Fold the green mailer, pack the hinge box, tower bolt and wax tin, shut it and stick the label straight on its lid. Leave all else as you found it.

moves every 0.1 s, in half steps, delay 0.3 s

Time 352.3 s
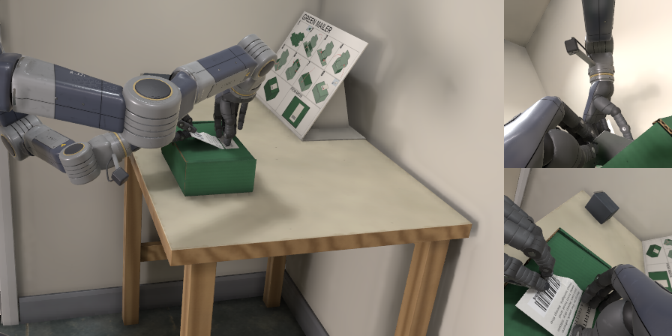C524 R495624578501600500471500596030t515524625i521569625m504569625r488570621l473572609e464583490 L475620570580528553472596492000t515459624i520446626m504445625r488453621l473450609e377644602

Lt500509499i501495498m500497500
Ri500499500 Lt500509499m500498500r500491501
Li501498499r500493501l500494500
Lt500503500
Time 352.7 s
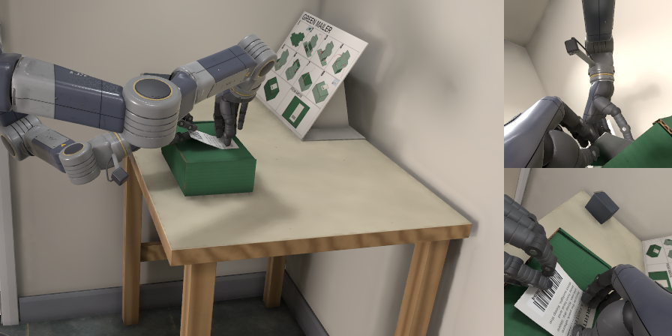C524 R495624578501600500471500596030t515524624i521570625m505569625r488570621l473572609e464583490 L475620570580528553472596492009t515465624i519441627m504439625r488446621l473443609e377644602

Rm499501501 L497498499t500501500
L497498499t500500501
Rt501501500 L495498498t500499500
L493498499t500498500
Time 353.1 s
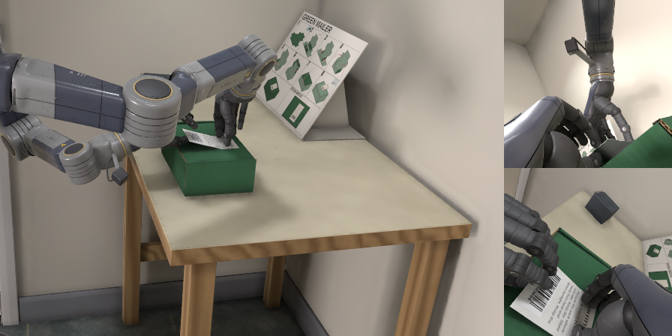C524 R495624578500600500471500596030t515524624i521569625m505569625r488570621l473572609e464583491 L475620570580528553472596492018t515471624i521438625m504439625r488438622l473436609e377644602

L488496496t500497500
Rt501501499i501500499 L485496495t500496500
L484496493t499495500
Lt498494499
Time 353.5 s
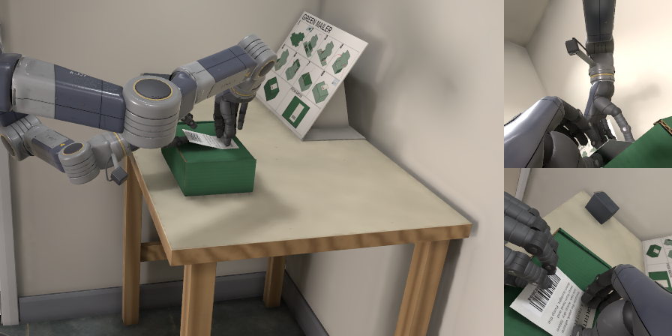C524 R495624578500600500471500596030t515524624i521569626m504569625r488570621l473572609e464583490 L475620570580528553472596492018t516472624i521438625m504439625r488438622l473436609e376645602

R499510498i500501500 Lt498494499
Rt500506499i499498500m500499500 Lt497494498
Rt500512498i499495500m500498500 L494498496
Rt501519495i499491498m500496499 Lt499498499
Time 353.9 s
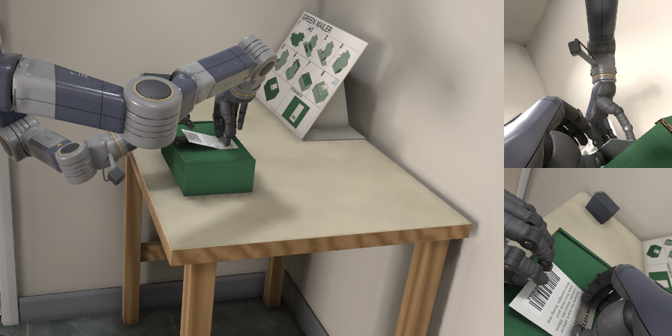C524 R495624578501600500471500596030t516524624i522569625m504568625r488570621l473572609e464583490 L473620570580528553472596492017t517470625i521438625m504439625r488438622l473436609e375645602

Rt501514497 Lt500502500
Rt499490502i500503501m500503501 Lt501503501
Ri500508502m500505502
Ri500510503m500506503
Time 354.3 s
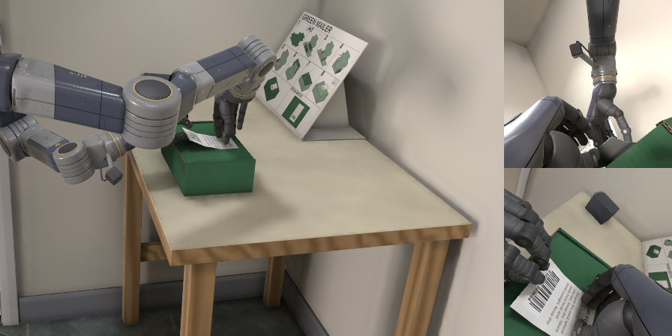C524 R494624579500600501471500596013t516537621i521564624m504566624r488570621l473572609e464584491 L472620569580528553472596492012t514465624i521438625m504439625r488438622l473436609e375645601

Rt499491502i501510502m500505502
Rt499493502m500505502
Rt500494502i501508502
Ri500507501m500505502
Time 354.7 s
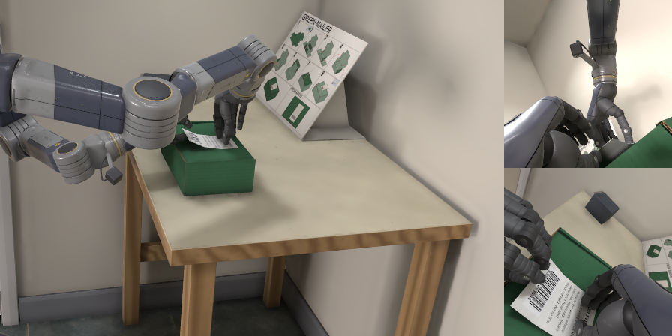C524 R495624578500600500471500596025t515528623i521566625m504568624r488570621l473572609e464584490 L472620569580528553472596493014t515468624i521438625m504439625r488438622l473436609e375645601

Rt499494501i500506501
Ri500505501 L501500502
Rt499494501i500503501m499503502
hold
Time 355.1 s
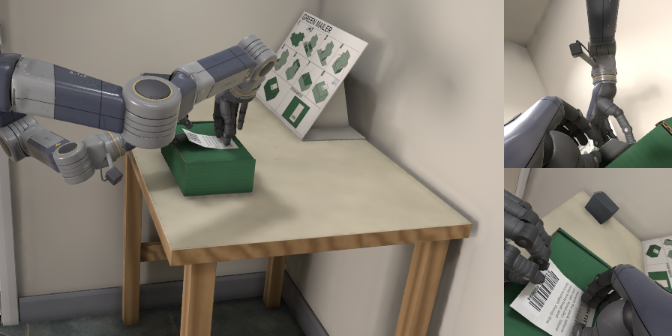C524 R495624578500600500471500596030t515525624i521571626m504570625r488570621l473572609e464583490 L472620569580528553472596492014t515468625i521438625m504439625r488438622l473436609e375645601

Ri500502501
Ri500502500
Rt500497500i500501500
L496500500
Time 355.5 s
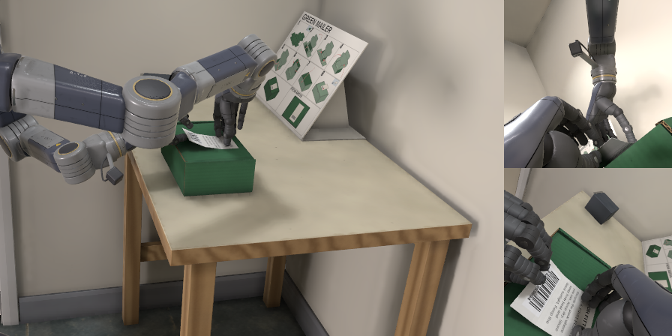C524 R494624578500600500471500596033t515523625i521572626m504569626r488570621l473572609e464583490 L473620570580528553472596493014t515468625i521438625m504439625r488438622l473436609e375645601

Rt500498500i500500499m500504501 L490498497
Rt500499500i500499500 L479500496498502501500
Ri500499500 L465502493495508504500
Ri500498500 L460504490492514507500
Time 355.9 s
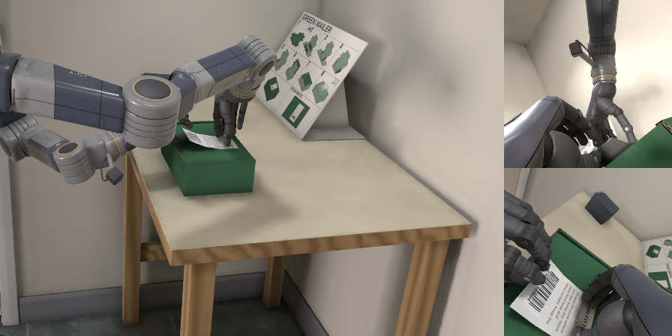C524 R494624579500600500471500596034t515522625i521572626m504569626r488570621l473572609e464583491 L472620569580528553472596492014t515468625i521438625m504439625r488438622l473436609e374645601

Rt500499500 L465506493488518509500
Rt500501500i500497499 L470506495486518512500
L473504496486518512500
Ri500497499 L477520492484516519500e393492405
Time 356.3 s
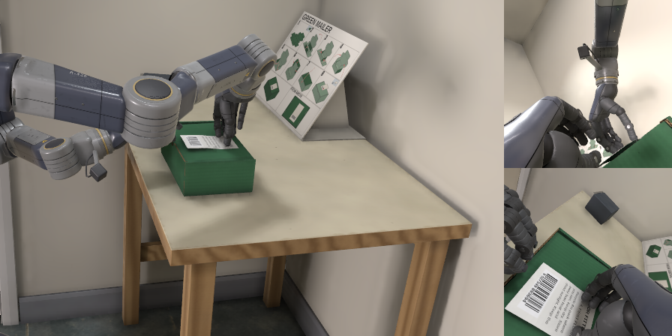C524 R494624579501600500471500596033t515522625i521571626m504569625r488570621l473572609e464583491 L465621567583534545467594491014t515468625i521438625m504439625r488438622l473436609e360649598

Ri500499500 L486546486481512533500e441490433
R499512498t500501499i500500501 L501554487482506535500e494498474
R497512497 L514548492488502529500e526504496
R486512493t500502500i500501500 L519534499495500519500e526504496
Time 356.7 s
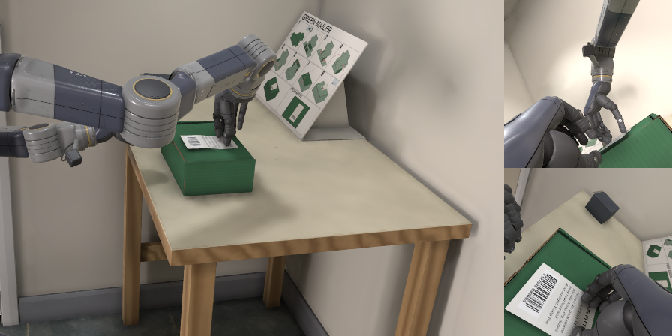C524 R494624578501600500471500596032t515523625i521568625m504570625r488570621l473572609e464583491 L460625565581550530452586484014t515468625i521438625m504439625r488438622l473436609e339648581

R472512490m501502501 L519518503e514500486
R459512484 L510506504e504498488
R454512482 L503498501e502500495
R452512483496500501500t503499501 Lm500499501e501500497
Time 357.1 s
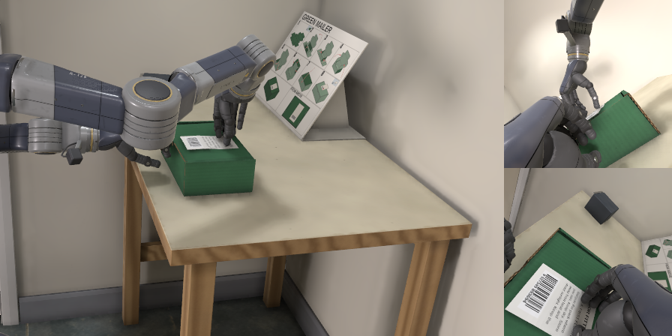C524 R493624578501600501472499596030t514524624i521568625m503570625r488570621l473572609e464584488 L463635564570567524437574479014t515468625i521438625m504439625r488438622l473436609e343648579

R452512483
R452512483t504498500m500501501 Lm500498501
R452512483e494506470
R459510484t504498500m500501501 Lm501497501
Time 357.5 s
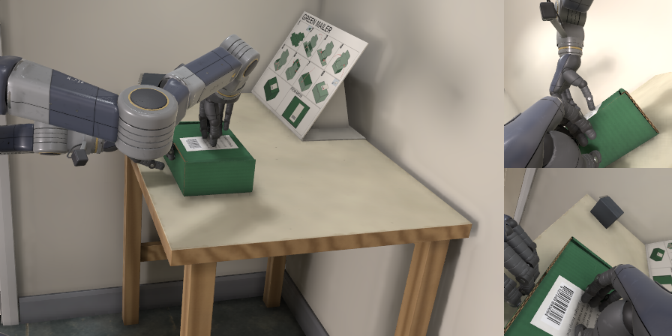C524 R484624575501600500472500596030t513525624i521569625m504570625r488570621l473572609e463586481 L464635564571567524437575479014t515468625i521438625m504440625r488438622l473436609e344648578

R470510488t503499500
R482510492m500501502
R490510496
Rt501500501 Lm500496502
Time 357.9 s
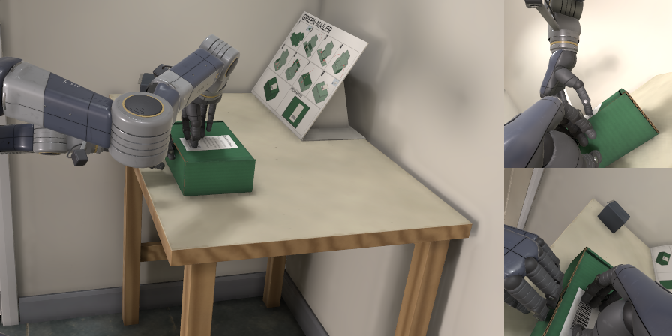C524 R475625572501600500472500596031t516524624i521569625m504569625r488570621l473572609e462586475 L464635564571567524437575479014t515468625i521438625m504440625r488438622l473436609e344648578

hold
hold
Rt500501500 Lm499496501
R497508497t500497500i500503500m500506501r500503500l500503500 L498500501t500503500i500497500m499493501r500497500l500497500
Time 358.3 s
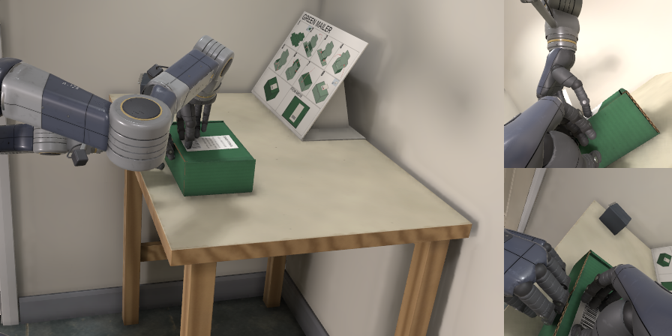C524 R474625572501600500472500596030t517524624i521569625m504568625r488570621l473572609e462586475 L464635564571567524437575479014t515468625i521438625m505440625r488438622l473436609e344648578

R497500497t499488500i500510500m500513501r500510500l500509500 L491500499t500511500i500489500m499484500r500490500l500490500
R499488496t499486500m500515501l500509500 L481494497t500512500i500488500m500484500l500490500
R503470486500502500500t499490499m500516500l500507500 L466480501499500503500t500510500m500483499r500490500l500491500e486500512
R510454470502506499500t499498499m500504499 L451468507m500493499l500495500e464494491
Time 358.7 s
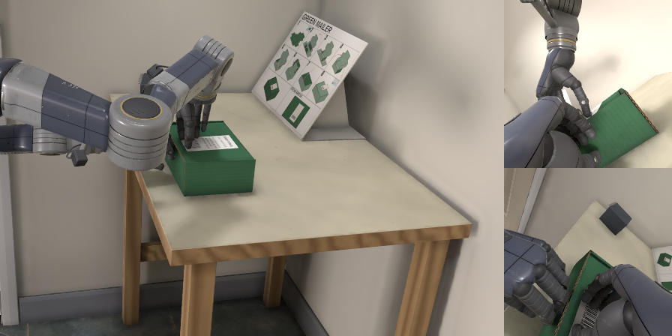C524 R474625571501600500472501596036t516521625i521573625m504571625r488573621l473575609e462586475 L463635564571567524437575479021t515471625i521435625m504435626r488435622l473433609e344648580

R520452447504512500500t500502500m500497499 L443456519498500505500m500501500
R532458423505518502500e481486432 L440444533497500510500m500505500
R541462408505522502500m500496500 L452450532497500508500m500505500
R543464403507522501500 L470468523498500505500
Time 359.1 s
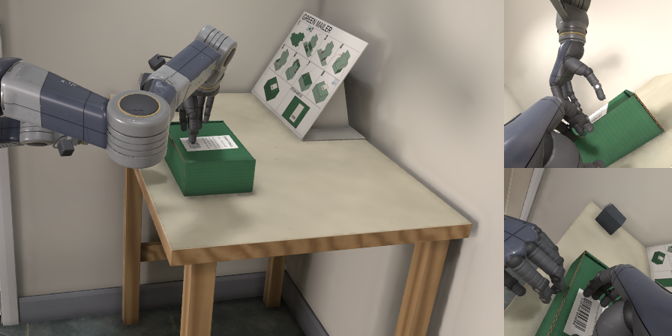C524 R478615562500600502478498598052t515513624i521579625m504582625r488580621l473582609e461584469 L452627567568569523434572478042t515481625i521426625m504422625r488425622l473423609e337647579

R542464406507520501500e467498434 L486486512
R539466409504520500500e468490442
R529472428503518501500
R519480451503512501500 L498498501
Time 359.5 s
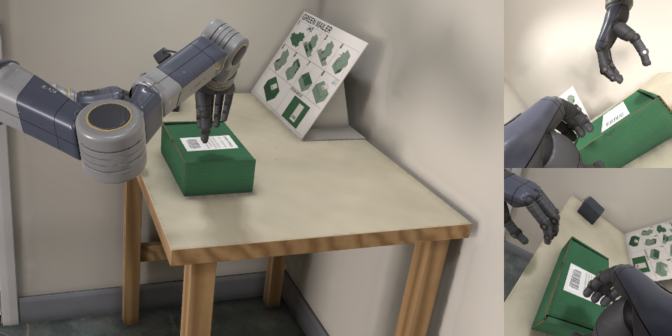C524 R487608544500600507493493600050t515514625i521579625m504579625r488580621l473582609e454583452 L446621570566572522432569477040t515481625i521426625m504425625r488425622l473423609e332646576

R510490477
R501496493
R498498501
hold
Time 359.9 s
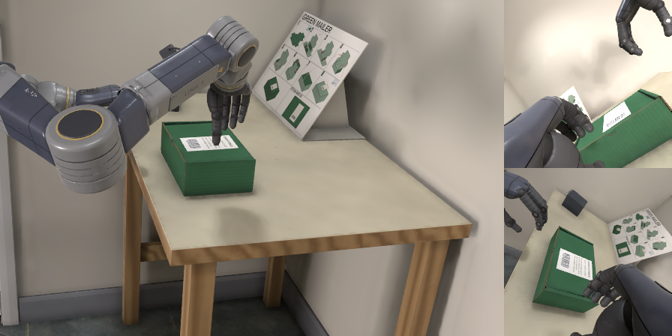C524 R492604532500600509502491600050t515514625i521579625m504579625r488580621l473582609e450582445 L446621570566572522432569477040t515481625i521426625m504425625r488425622l473423609e333646576

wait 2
L496500501
hold
R497498503
hold
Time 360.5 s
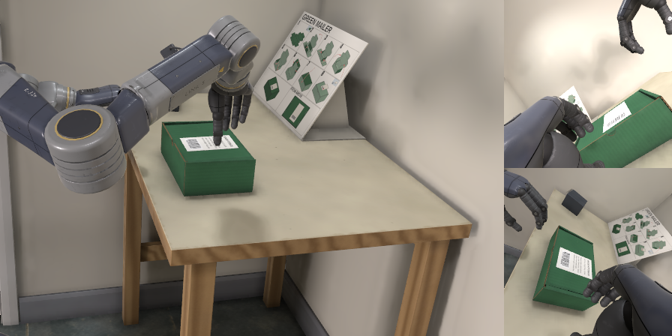C524 R492604532500600509502491600050t515514625i521579625m504579625r488580621l473582609e450582445 L446621570566572522432569477040t515481625i521426625m504425625r488425622l473423609e333646576

hold
hold
hold
hold
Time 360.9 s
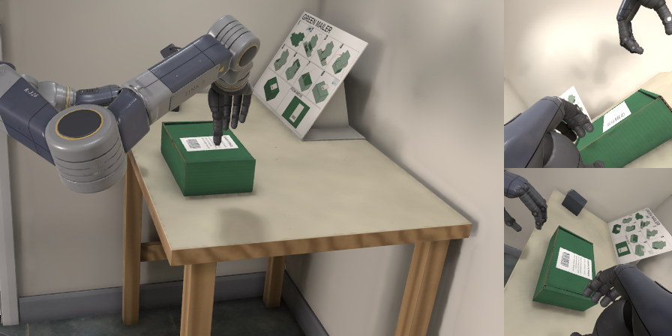C524 R492604532500600509502491600050t515514625i521579625m504579625r488580621l473582609e450582446 L446621570566572522432569477040t515481625i521426625m504425625r488425622l473423609e333646576

hold
hold
hold
hold
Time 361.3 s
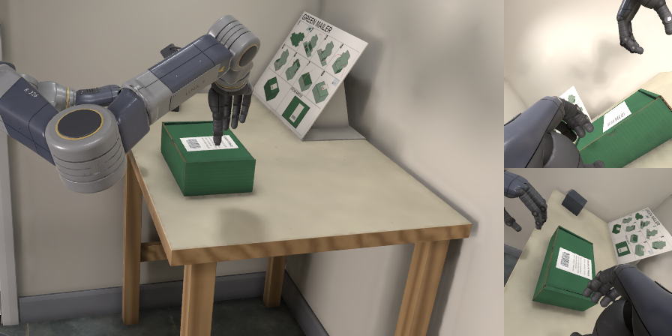C524 R492604532500600509502491600050t515514625i521579625m504579625r488580621l473582609e450582446 L446621570566572522432569477040t515481625i521426625m504425625r488425622l473423609e333646576

hold
hold
hold
hold
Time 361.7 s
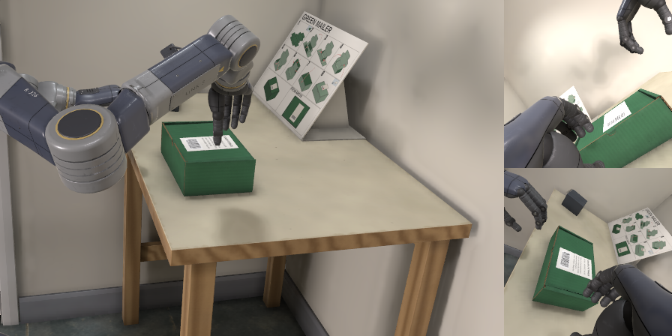C524 R492604532500600509502491600050t515514625i521579625m504579625r488580621l473582609e450582446 L446621570566572522432569477040t515481625i521426625m504425625r488425622l473423609e333646576

done
